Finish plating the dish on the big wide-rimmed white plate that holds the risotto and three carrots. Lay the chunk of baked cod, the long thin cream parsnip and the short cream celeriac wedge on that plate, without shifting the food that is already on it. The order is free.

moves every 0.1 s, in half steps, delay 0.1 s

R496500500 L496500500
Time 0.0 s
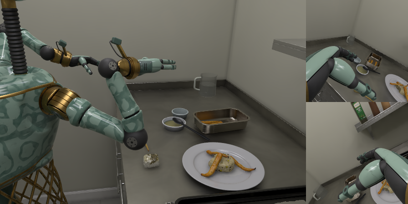C522 R503551462525521594597496475081t513490603i518589604m503590605e486594416 L442570509581544462459498409081t513510603i518411604m503411605e348536523

R496504500 L496506500
R496518500e500520502 L496518500e504520502
R496534500e500538500 L496534500e504536500
R496546500e498550502 L498546500e506544503
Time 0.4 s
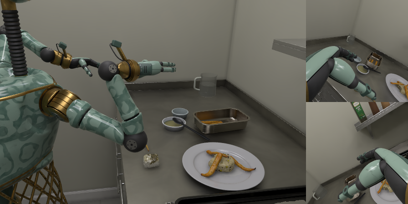C522 R503554462525521594597496475081t513490603i518589604m503590605e486596417 L442573509581545462459498409081t513510603i518411604m503411605e348538524

R496548498e495554506 L498550498e507546507
R496544498e498546502 L496544498e504544502
R496540500e500542500 L496542500e502542500
R496534500e502536498 L496536500e500538498
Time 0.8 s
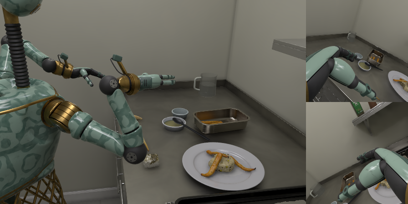C522 R503564462525521594597496475081t513490603i518589604m503590605e486607417 L442584509581545462459498409081t513510603i518411604m503411605e349548524

R496522498e505522494 L496522500e499530494
Le498514496
L496500498
hold
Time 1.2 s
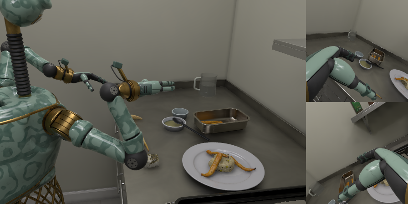C522 R503568461525521594597496475081t513490603i518589604m503590605e486612416 L442587509581545462459498409081t513510603i518411604m503411605e348554523

hold
hold
hold
R494496497504498500500
R491488493510496499500
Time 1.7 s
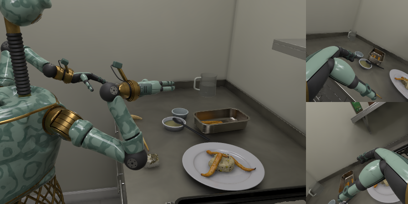C522 R503568462525521594597496475081t513490603i518589604m503590605e486612416 L442588509581545462459498409081t513510603i518411604m503411605e348554523

R487480487518492500500
R484472480524488498500
R483466472532486497500e501512534
R479464466538482498500e501512546
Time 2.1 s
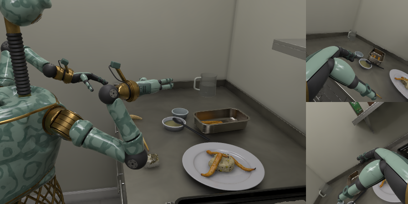C522 R501564459519509598598499481081t513490603i518589604m503590605e487613419 L442588509581545462459498409081t513510603i518411604m503411605e348554523

R474464459545478496500e501510552
R471464451553476493500e498508558
R468468441559472490500e497502568
R464476434564468486500e495494576
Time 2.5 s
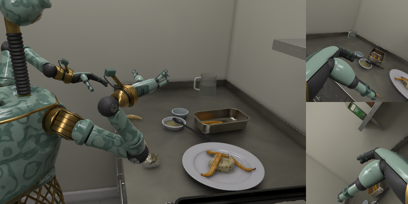C522 R496555450503474597600499497081t513490603i518589604m503590605e487615430 L442588509581545462459498409081t513510603i518411604m503411605e348554523

R465486430568466483500e490486583
R465498430572466481500e483476589
R464514432576464479500e477466592
R466530438581464476500e469454595
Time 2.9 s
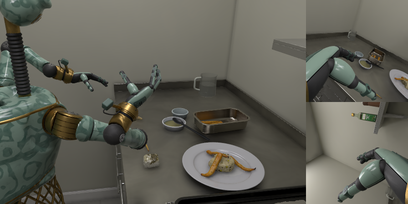C522 R488550434476432569597483518081t513490603i518589604m503590605e485611447 L442588509581545462459498409081t513510603i518411604m503411605e348554523

R469542451583466474500e458440596
R471552467583466474500e449424589
R474560483585466476500e438418578
R474564495584466480500e427416567
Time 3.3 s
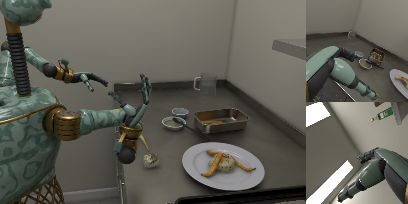C522 R481559421450414508585452522081t513490603i518589604m503590605e477598467 L442588509581545462459498409081t513510603i518411604m503411605e348554523

R478566500586460484500e427412545
R486572497590450485500e429408527
R501582492594436479500e441410506
R515592493600426468500e455412488
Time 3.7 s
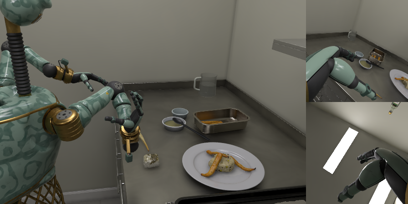C522 R477575418449440439573432506081t513490603i518589604m503590605e461579478 L442588509581545462459498409081t513510603i518411604m503411605e348554523

R526598503605426456500e469418473
R528596521603434450500e477428466
R524588539600448446500e482438462
R519574556596462445500e484446460
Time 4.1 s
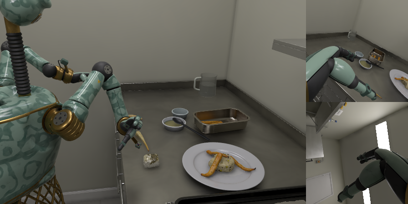C522 R483598419490517402551416480081t513490603i518589604m503590605e453560473 L442588509581544462459498409081t513510603i518411604m503411605e348554523

R511558569594472447500e484450458
R504544577591480451500e484456458
R500530578585486458500e484462458
R497518576578492463500e486470462
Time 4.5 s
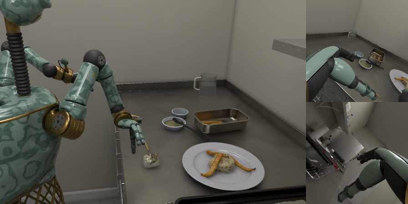C522 R487614435529573438528432433081t513490603i518589604m503590605e448549464 L442588509581544462459498409081t513510603i518411604m503411605e348554523

R491508571571496471500e485474466
R488502563563500476500e487480471
R489498553552502481500e490486475
R490494543542502486500e494490479
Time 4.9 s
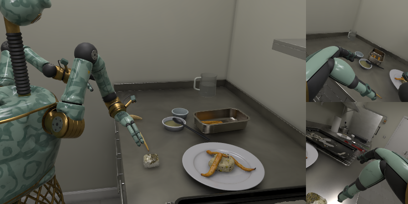C522 R487616453551585484519471406081t513490603i518589604m503590605e444543456 L442588509581544462459498409081t513510603i518411604m503411605e348554523

R491494531531500491500e495492485
R492496517520500496500
R495498506
R498500500502500498500
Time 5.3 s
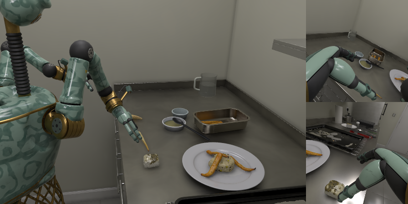C522 R485615462557582504517493402081t513490603i518589604m503590605e443540452 L442588509581544462459498409081t513510603i518411604m503411605e348554523

hold
R500500498500500500500
hold
R500506496t500507501i500493501m500492500
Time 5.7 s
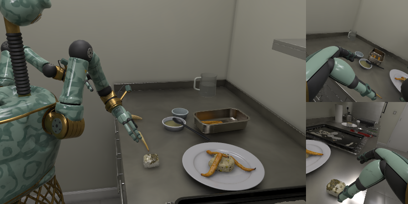C522 R485615462558582505517494402081t513490603i518589604m503590605e442540452 L442588509581544462459498409081t513510603i518411604m503411605e348554523

R502520496t500512501i500488501m500488500
R504536498t500508501i500491501m500488500
R506548501t500505500i500496500m500495500
R508552499t500502500i500499500
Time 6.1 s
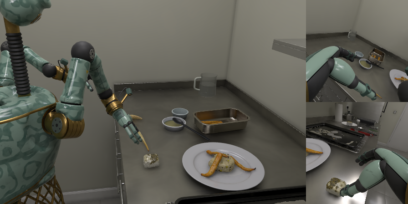C522 R486619462558582505516494402067t513499605i518579606m503579605e444542455 L442588509581544462459498409081t513510603i518411604m503411605e348554523

R510548499t500511501i500494501m500498500
R510540499t500502500i500499500m500499500
R510530497t500509500i500495500m500496500
R508520497t500497499i500501499m500499500
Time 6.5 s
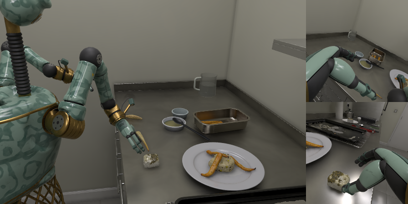C522 R488630463558582504516494402058t513505605i518575606m503577605e447548464 L442588509581545462459498409081t513510603i518411604m503411605e348554523

Rm500501500
R500502498m500501500
Rt500497500m500501500
Ri500501500
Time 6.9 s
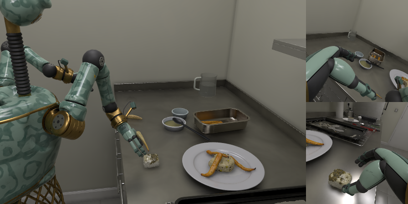C522 R489632462558582505516494402061t513503604i518576605m503577605e448550465 L442588509581544462459498409081t513510603i518411604m503411605e348554523

hold
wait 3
R512518497500498500500
R526536499500496500500
R530546501500494500500
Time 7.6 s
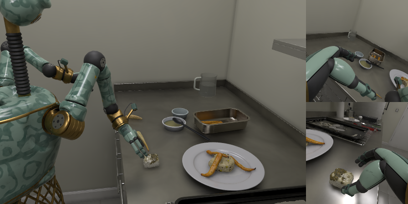C522 R491635462558582505517494402062t513502604i518577605m503577605e449551466 L442588509581544462459498409081t513510603i518411604m503411605e348554523

R528546501
R522538500
R512526499
R504514496
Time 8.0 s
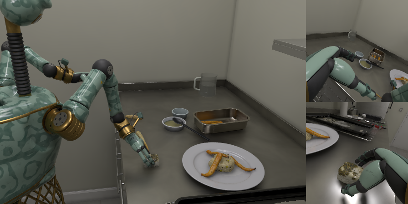C522 R497644463558582506519494402062t513502604i518577605m503577605e454560472 L442588509581545462459498409081t513510603i518411604m503411605e348554523

hold
hold
Rt500504500i500495500m500496500
Rt500512500i500488500m500488500
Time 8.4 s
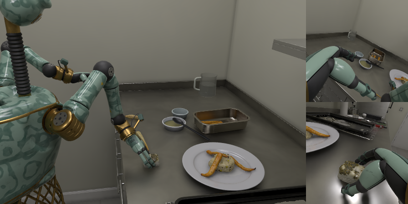C522 R498645463558581506520494402062t513502604i518577605m503577605e455561473 L442588509581544462459498409081t513510603i518411604m503411605e348554523

Rt500512500i500488500m500488500
Rt500511500i500488500m500488500
Rt500509500i500495500m500495500
Rt500503500i500495500m500494500
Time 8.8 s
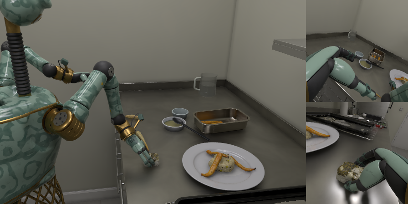C522 R498645463558582506520494402040t513512605i518564605m503565606e455561473 L442588509581544462459498409081t513510603i518411604m503411605e348554523

Rt500503500i500496500
Ri500497499m500498499
Rt500506499i500496499m500498499
R498494500m500498499
R498484498
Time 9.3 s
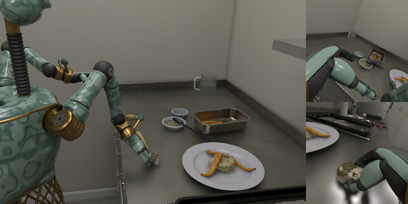C522 R498645463558581506520494402037t513512605i518562605m503563605e455561473 L442588509581544462459498409081t513510603i518411604m503411605e348554523

R500470496
R502458496
R509448495
R513446493
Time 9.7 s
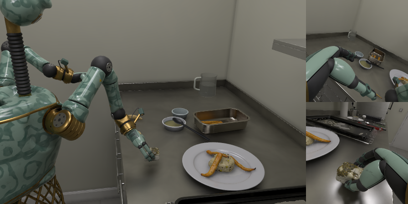C522 R498638463557582507520494402036t512513604i518562605m503563605e454556469 L442588509581544462459498409081t513510603i518411604m503411605e348554523

R509466495500500500500
R502488498
hold
hold
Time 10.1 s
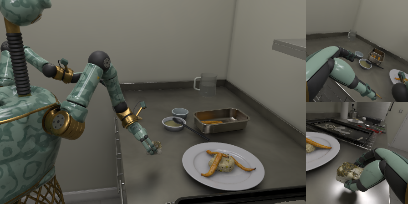C522 R500631462557582507520494402036t512513604i518562605m503563605e453551463 L442588509581544462459498409081t513510603i518411604m503411605e348554523

R498500498
hold
R509498493
R530494485
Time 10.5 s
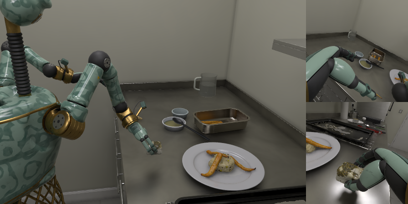C522 R500632462557582507520494402036t512513604i518562605m503562605e453551463 L442588509581544462459498409081t513510603i518411604m503411605e348554523

R554490477498498500500e525504490
R575488469496496498500i500497500
R588488464494496497500
R594490463494498497500
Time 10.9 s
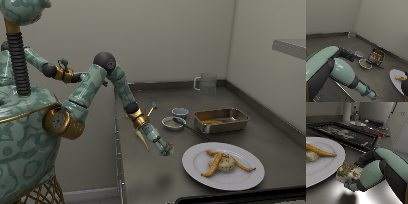C522 R514630457557582506521492403036t512513604i518561605m503562605e458551461 L442588509581544462459498409081t513510603i518411604m503411605e348554523

R596490461494498497500t501505500i500496500m500497500
R596492461494496497500
R596496461494496495500
R594500461t500506499i500496499m500497499
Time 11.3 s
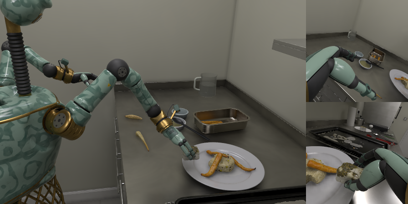C522 R536628449558582504523488404035t513513605i518561606m503562606e469555454 L442588509581545462459498409081t513510603i518411604m503411605e348554523

R594506463496496498500t500507499m500496499
R594512465494496497500
R586520466494498495500 L496500500
R571528471496498496500
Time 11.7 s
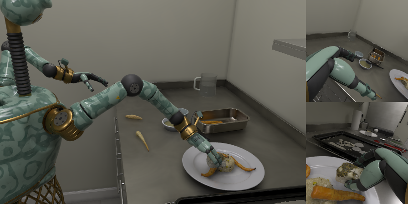C522 R557631441558581502525484404034t512514605i518560605m503561605e481565448 L442588509581545462459498409081t513510603i518411604m503411605e348554523

R553532477
R534536485
R517534492
R503526494
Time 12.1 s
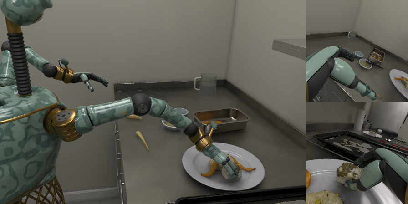C522 R568639436559581501525483405034t512514605i518560605m503560605e488581445 L442588509581545462459498409081t513510603i518411604m503411605e348554523

R496516498t501505500i500498500m500499500
Rt500499500i500505500m500505500
Rt500493500i500511500m500511500
R494498497t500492500i500513500m500512500
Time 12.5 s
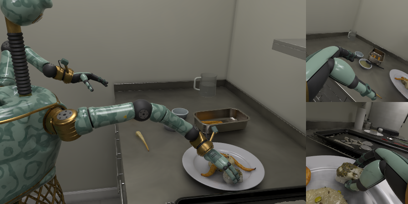C522 R569642436560580501525483405038t512512605i518563606m503563606e489585445 L442588509581545462459498409081t513510603i518411604m503411605e348554523

Rt500492500m500510500
Rt501494500m500505500
Rt500498500m500501500
hold
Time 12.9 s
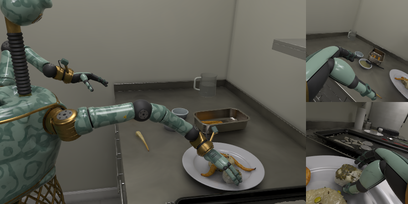C522 R569642436559580501525483405058t513504605i518574606m503574606e489586445 L442588509581545462459498409081t513510603i518411604m503411605e348554523

Rt500501500
hold
Rt500501500
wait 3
R492498497
R490496499
R490496499
hold
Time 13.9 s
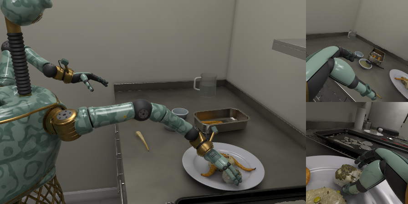C522 R569642436559580501525483405057t513504605i518574606m503574606e489585445 L442588509581545462459498409081t513510603i518411604m503411605e348554523

hold
R492494499t500500499m500501500
R490480503t500500499
R487462509t500503500i500497500m500496500
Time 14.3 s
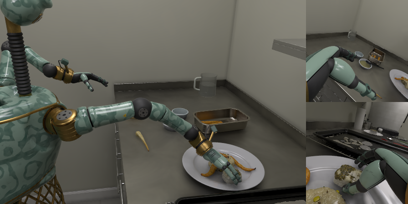C522 R568641436559580501525483405057t513504604i518574606m503574606e488584445 L442588509581545462459498409081t513510603i518411604m503411605e348554523

R471448529498498500500t500506501i500496500
R455446550498494500500m500495500e473444529
R448454561500482500500t500505500i500496500m500495499
R446468563500470500500i500495500m500495500
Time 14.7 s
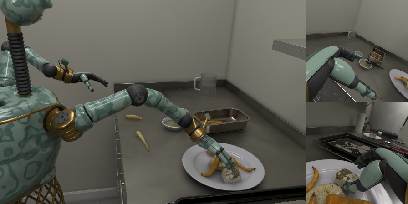C522 R562631445559580503529482406048t513509605i518570606m503570606e485573448 L442588509581545462459498409081t513510603i518411604m503411605e348554523

R446480561500464502500t500503500m500496500
R448486559500462502500t500501500i500499500m500499500
R450490559502462502500t500505500i500497500m500498500
R448494559502462504500t500502500i500498500m500499500
